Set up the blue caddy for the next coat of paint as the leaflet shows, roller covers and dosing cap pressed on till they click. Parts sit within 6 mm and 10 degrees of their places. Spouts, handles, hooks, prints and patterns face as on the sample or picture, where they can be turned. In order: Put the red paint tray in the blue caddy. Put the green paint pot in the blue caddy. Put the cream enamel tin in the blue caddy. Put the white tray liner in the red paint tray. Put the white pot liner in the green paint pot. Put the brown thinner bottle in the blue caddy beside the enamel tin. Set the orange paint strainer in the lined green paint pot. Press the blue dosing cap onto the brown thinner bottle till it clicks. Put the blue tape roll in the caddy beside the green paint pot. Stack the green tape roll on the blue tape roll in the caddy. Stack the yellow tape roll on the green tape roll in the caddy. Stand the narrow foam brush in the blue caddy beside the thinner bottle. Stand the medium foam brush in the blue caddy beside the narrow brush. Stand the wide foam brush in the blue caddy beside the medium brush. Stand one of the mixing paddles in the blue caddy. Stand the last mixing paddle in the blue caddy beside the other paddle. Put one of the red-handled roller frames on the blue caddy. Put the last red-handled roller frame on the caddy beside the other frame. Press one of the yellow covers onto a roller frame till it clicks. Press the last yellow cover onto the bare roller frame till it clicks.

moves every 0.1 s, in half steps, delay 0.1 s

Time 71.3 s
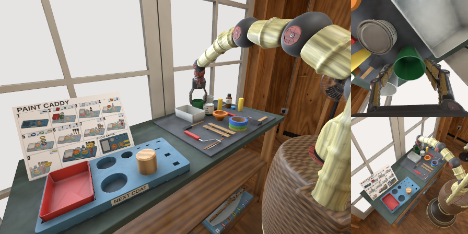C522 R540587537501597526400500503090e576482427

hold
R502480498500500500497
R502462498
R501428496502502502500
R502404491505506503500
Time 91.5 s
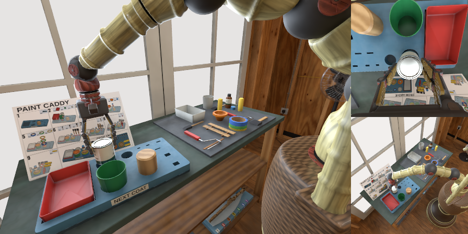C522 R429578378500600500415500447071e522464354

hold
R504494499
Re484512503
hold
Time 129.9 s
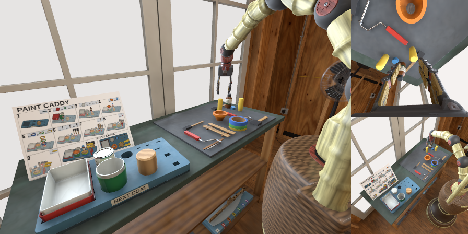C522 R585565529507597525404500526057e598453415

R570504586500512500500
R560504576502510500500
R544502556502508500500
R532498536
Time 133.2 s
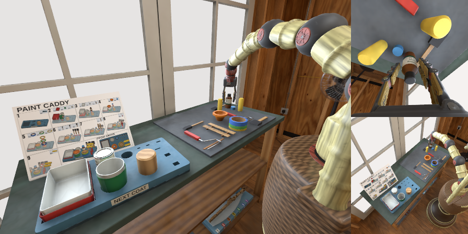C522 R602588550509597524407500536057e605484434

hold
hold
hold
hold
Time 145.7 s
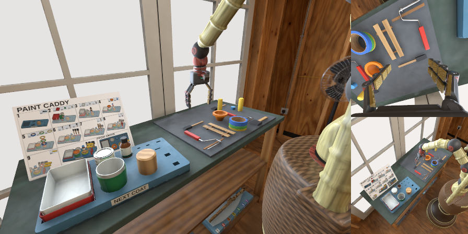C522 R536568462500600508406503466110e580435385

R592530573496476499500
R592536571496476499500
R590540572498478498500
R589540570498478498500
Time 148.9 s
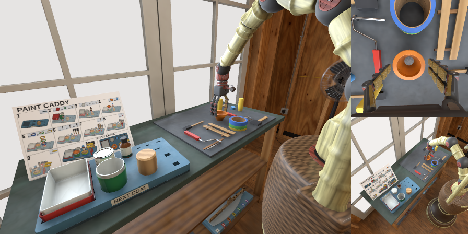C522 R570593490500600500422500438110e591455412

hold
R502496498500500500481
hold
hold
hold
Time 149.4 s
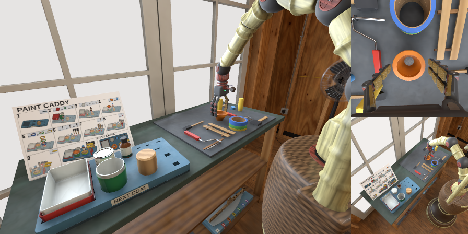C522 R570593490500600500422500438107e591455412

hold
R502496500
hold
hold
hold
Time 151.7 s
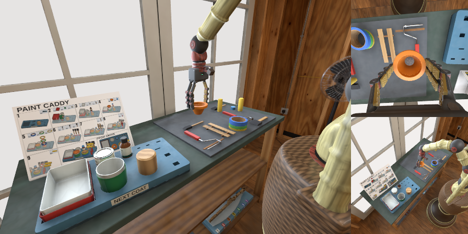C522 R525560439500600501419501441092e578428371

R422492407
R422496407498502500500
R422496407498502502500
R422498407498502502500
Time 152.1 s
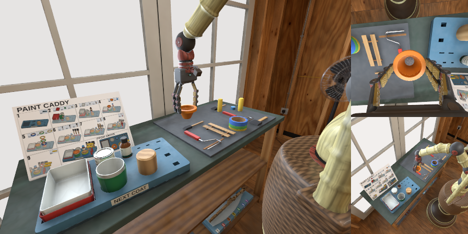C522 R509559421501600501419501442092e572427364

R420496408498502502500
R420498408
R420500408498502502500
R422502407
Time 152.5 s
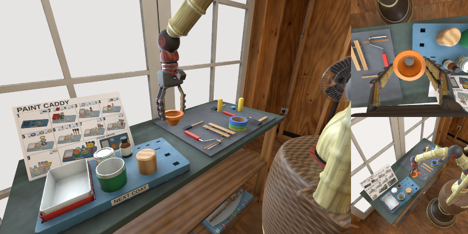C522 R495559405501600501418501443092e567428359

R422502407498502500500
R422502407498502500500
R422504407
R424506407498502502500
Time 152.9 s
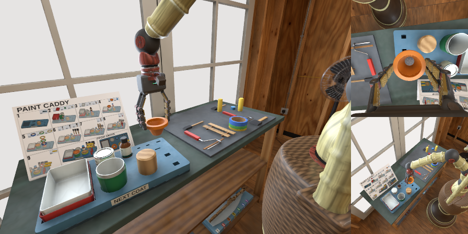C522 R479560387501600501417501444092e558431353

R424506407498502502500
R424508407498502502500
R423508409498502502500
R430508416
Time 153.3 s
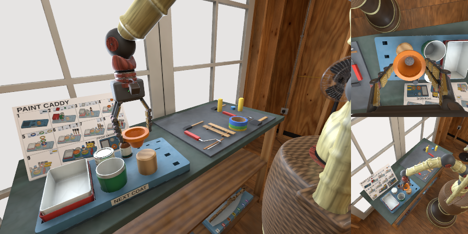C522 R461562366501600501416501445092e546437345

R438504425
R454502444
R470500463498502502500
R486498480
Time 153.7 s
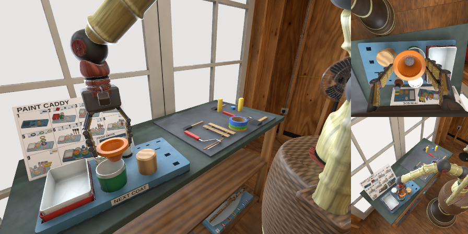C522 R449564353501600501416501446092e539442340

R494496489
hold
hold
hold
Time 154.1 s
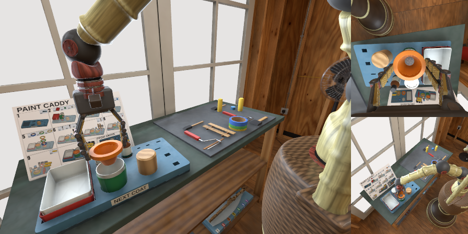C522 R447564351500600500415500447092e539442340

hold
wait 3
R502506500
R502518500
R504528499
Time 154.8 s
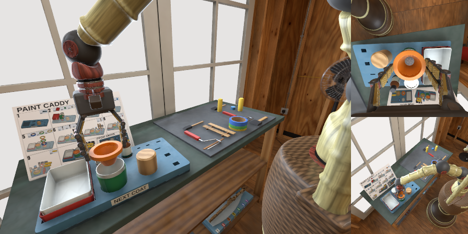C522 R447566351500600500415500447092e538443340

R504532499
R504538499
R502544500
R502538500
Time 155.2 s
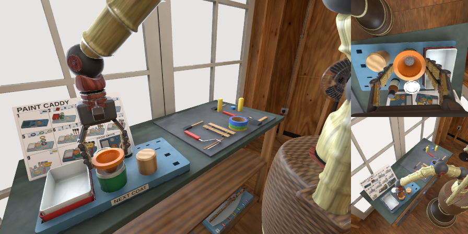C522 R447573351500600500415500447092e536446340

R502526500
R504510499
hold
hold
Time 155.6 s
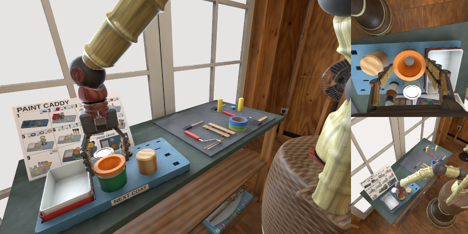C522 R447578352500600500415500447092e534449340

hold
R502496498
R502496498500500500515
hold
hold
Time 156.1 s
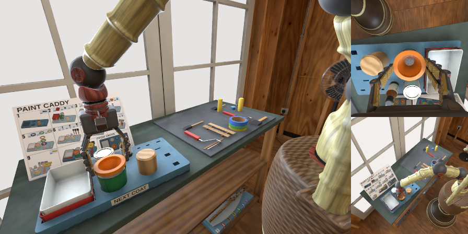C522 R447578351500600500415500447092e534449340

hold
hold
hold
hold
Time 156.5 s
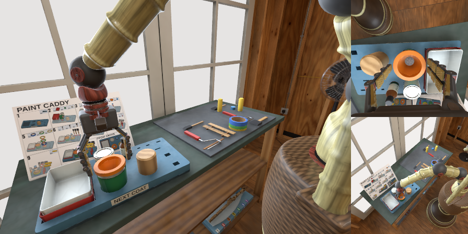C522 R447578351500600500415500447108e534449340

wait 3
R504480499
R507466503500500500460
R518452517500500502460
R533452534500500500460
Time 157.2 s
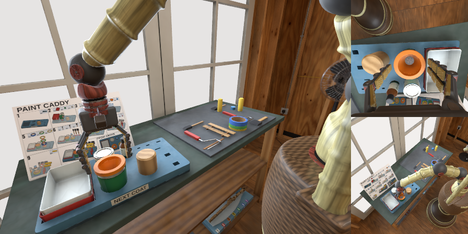C522 R447575352500600500416500447108e535447340

R552454557
R566460576502498500460
R577466587502498500460
R579468590502498500460
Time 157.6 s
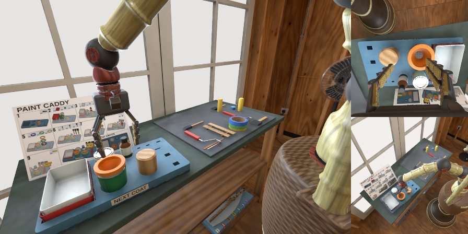C522 R458567364499600500416499446089e546438346

R581476590502498500464
R580482592
R582488592
R580490592502500500500
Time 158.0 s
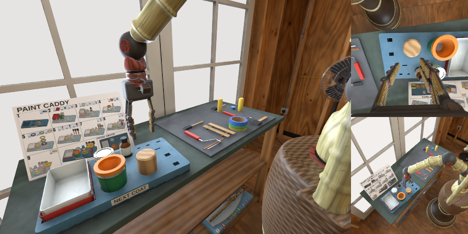C522 R472563380499600500417499445057e555433351

R582494592
R582494594504498499500
R582496594
R582498592504498499500
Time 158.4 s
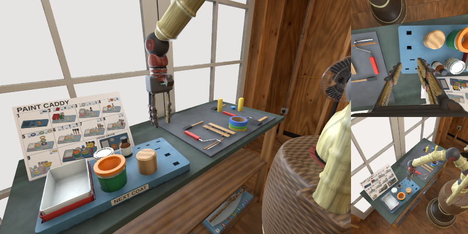C522 R488562399498600501417499444048e564430357

R582496592
R582496594
R582496594502498500500
R582496594
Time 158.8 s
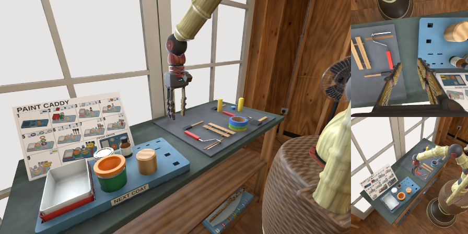C522 R504562417498600502417499444048e571428364

R582496592504498499500
R582496592
R582496592
R582496594502498500500
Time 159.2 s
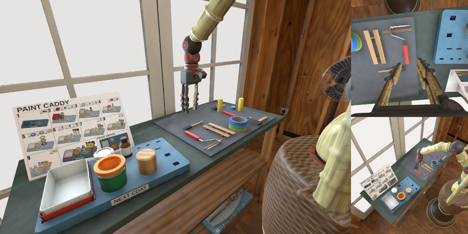C522 R522562438497600503418499442048e579429373

R582498594
R582498594504498501500
R582496594
R582498592
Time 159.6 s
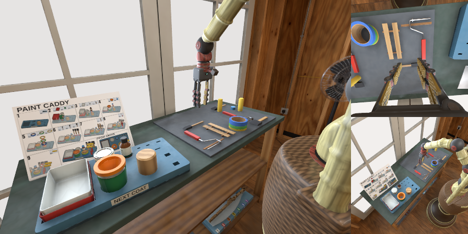C522 R538562457496600503419499441048e585431382

R582500592
R582506592502498500500
R580510592504498499500
R580514592
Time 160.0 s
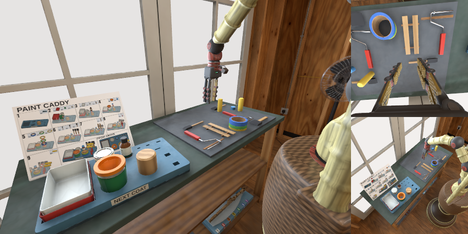C522 R554563475496600503420499441048e590436393

R579520590
R579524588502498500500
R578530586
R579534588504498501500
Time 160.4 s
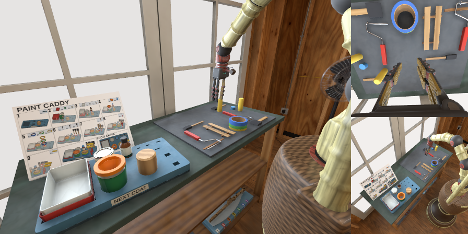C522 R569568494496600504420499440048e596444405

R578538586
R576540585
R574540585
R574540585504498499500
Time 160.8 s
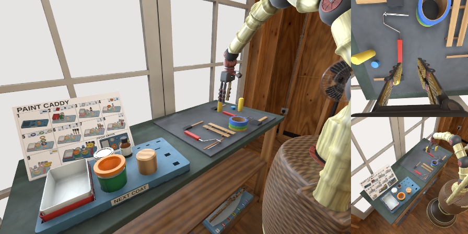C522 R584576511495600505421499439048e602457418

R574540585
R574540583
R569538578
R560532567504498501500
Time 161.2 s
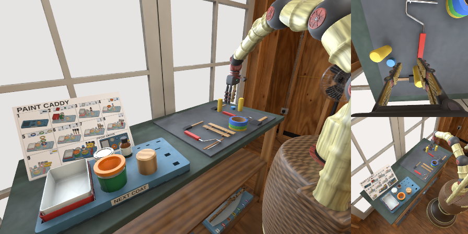C522 R599585528495600505421499438048e609473430

R545522550
R529514533
R514506518
R506502509
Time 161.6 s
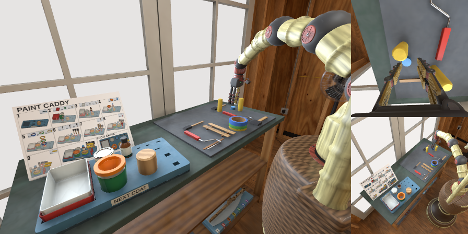C522 R608590538494600506422499438048e613484435

hold
hold
hold
hold
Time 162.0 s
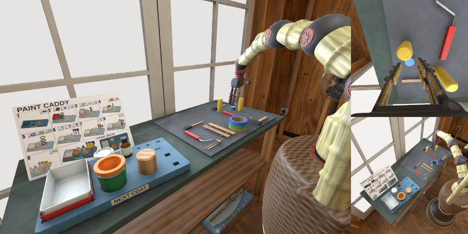C522 R609590539494600507422500438048e614484435

hold
R495496497
R495494495
hold
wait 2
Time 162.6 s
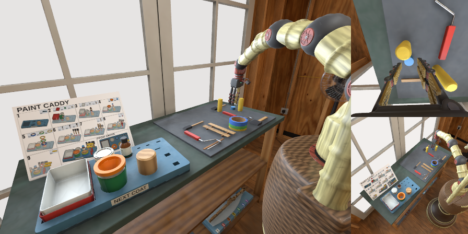C522 R608590539494600507422500438048e613484435

hold
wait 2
R500508498
R500520500
R500536500
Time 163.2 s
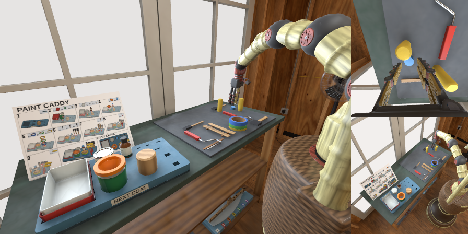C522 R608592539494600507422500438048e613486435

R498540500
R499536496
R499524496
R499508496
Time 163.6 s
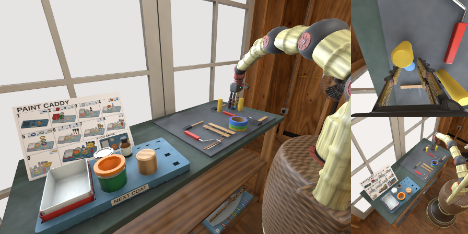C522 R608600540494600507422500438048e613491437

hold
hold
R499496496500500500460
R499496496500500500460
R499496496500500500460
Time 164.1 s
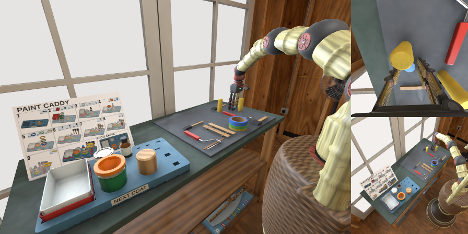C522 R608600540494600507422500438048e613491437

hold
R499496496500500500460
R499496496500500500461
hold
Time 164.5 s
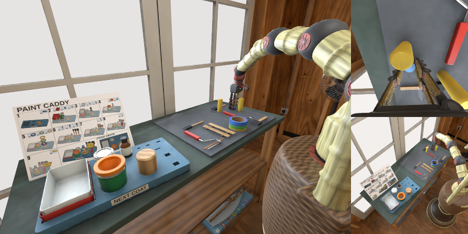C522 R608600540494600507422499438034e613491437

hold
hold
hold
hold
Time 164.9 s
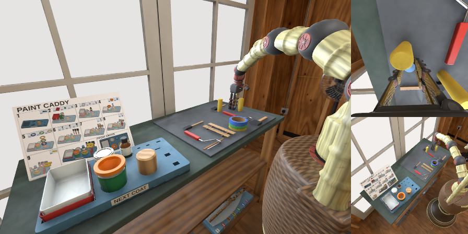C522 R608600540494600507422499438033e613491437

hold
R497482496
R495464495
R485434485
R471416469
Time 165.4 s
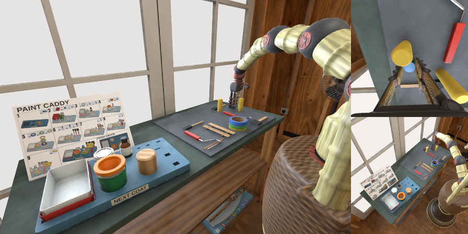C522 R607595539494600507422500438033e613486435

R456404456500502500500
R449404447
R442410442
R434420438
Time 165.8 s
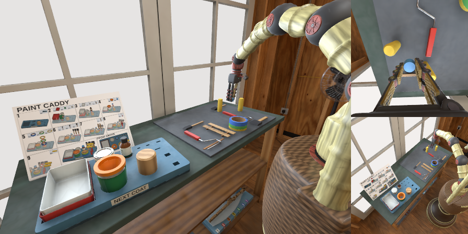C522 R598577530494600508421500439033e608467426

R429432433498502500500
R424444427
R419456422498502500500
R416468419
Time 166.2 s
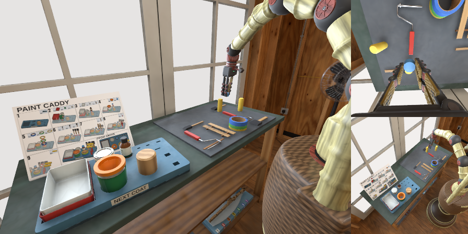C522 R583565516494600508420500440033e601453415

R414480419498502500500
R414490419
R414496417498502500500
R416496417
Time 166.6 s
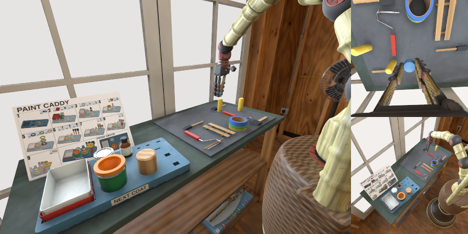C522 R566563500495600508420501441033e594444405

R416496419
R416496419
R416498417498502502500
R416496419
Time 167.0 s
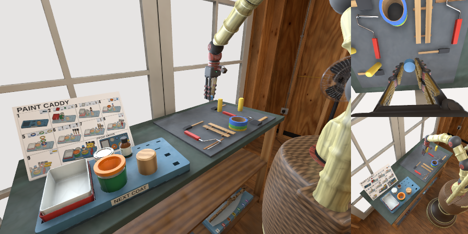C522 R551563486495600507419501441033e588440398

R416496419
R416496419
R416496419500502500500
R416496419
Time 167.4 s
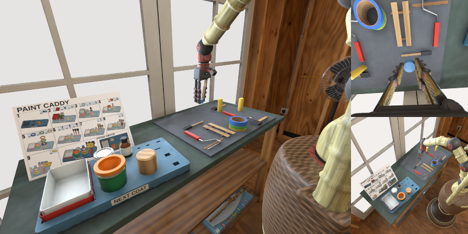C522 R533563470495600508419500442033e581437389

R416496419498502502500
R418496418
R418498418498502502500
R418498418
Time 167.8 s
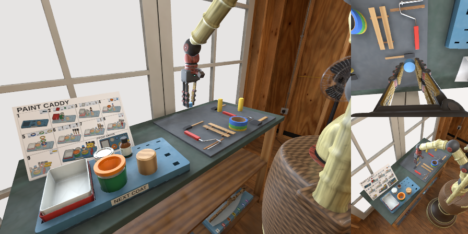C522 R514563453495600508418500443033e573434380

R416498417
R416498417
R416500419498502500500
R419500420
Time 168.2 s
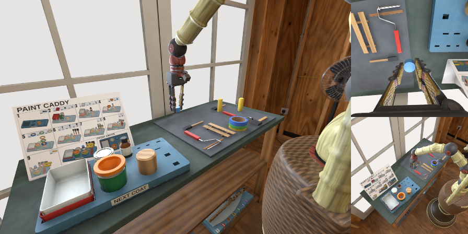C522 R499564438496600508417501444033e567435375

R418502418498502502500
R418502418
R416502419
R416502419498502502500
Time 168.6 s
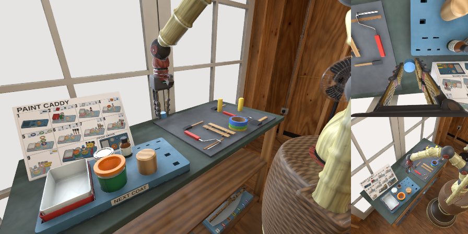C522 R479565421495600508417501445033e557437367

R418506416
R418504418
R418504418
R419504420500502502500
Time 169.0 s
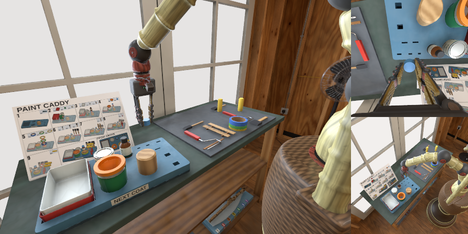C522 R464566407496600508416500446033e550440363

R426506425
R436504435
R454500452
R471498469
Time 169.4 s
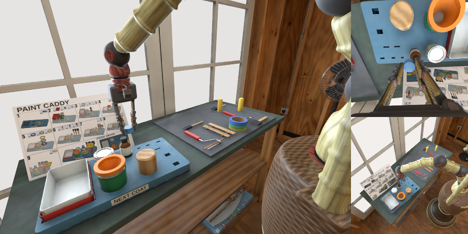C522 R449568393496600508416501446033e540446357

R486498482
R494496491
Re480506504
hold
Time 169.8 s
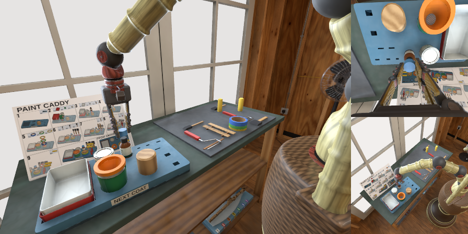C522 R446568390495600508416500446033e538447355

hold
hold
hold
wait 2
R506496501
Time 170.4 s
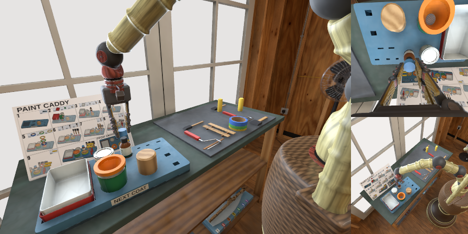C522 R446568390495600508416500446033e537447355

hold
R506496501
hold
hold
hold
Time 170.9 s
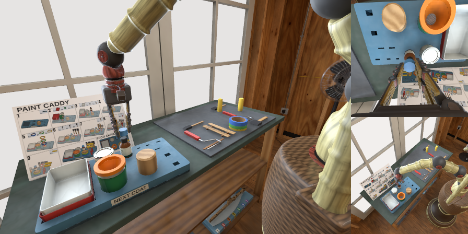C522 R446568390495600508416500446033e538447355

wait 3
R504504497
R502512498
R501518496
R502516498
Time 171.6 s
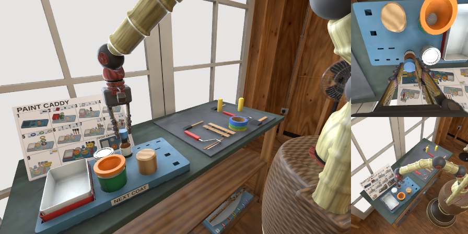C522 R446571390495600508416500446033e537448356

R504516497
R504516499
R504518499
R502516500
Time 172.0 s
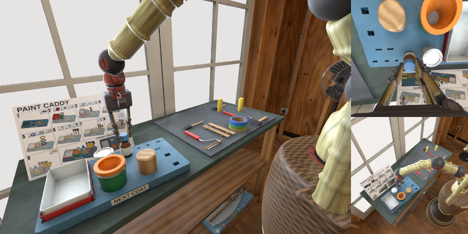C522 R446575390495600508416500446033e535450356

R502508498
hold
hold
hold
